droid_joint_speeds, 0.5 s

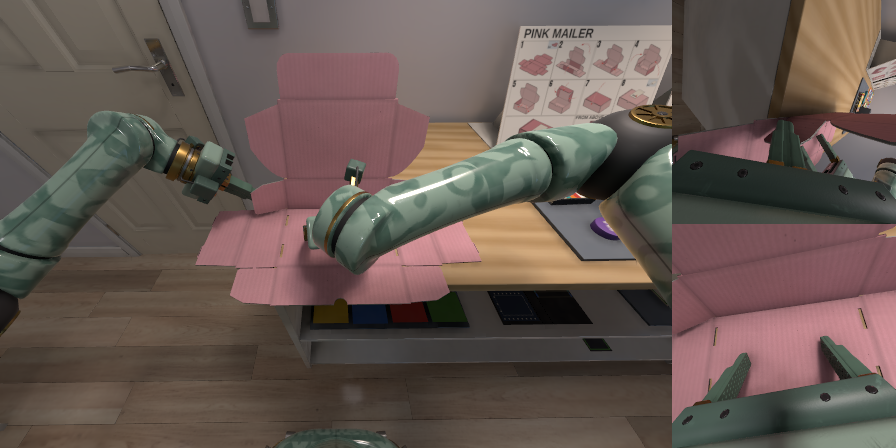R joints 111 16 -100 124 85 -108 139, 500 -5 868, 63 8 -77, 12 -99 0, 96. L joints 68 47 -40 100 123 -90 70, 576 167 892, 15 -72 -68, 0 -69 73, 0. Torso joints 179. Base. Head 0 49. Camera 218 1 1208, 66 0 -75, 0 -100 0

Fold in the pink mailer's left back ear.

[0.00, 0.00, 0.00, 0.00, 0.00, 0.00, 0.00, 0.13, 0.29, -0.16, -0.27, 0.27, -0.22, -0.20, 0.61, 1.00, 0.002, 0.000, 0.000, 0.000, 0.00, 0.00]
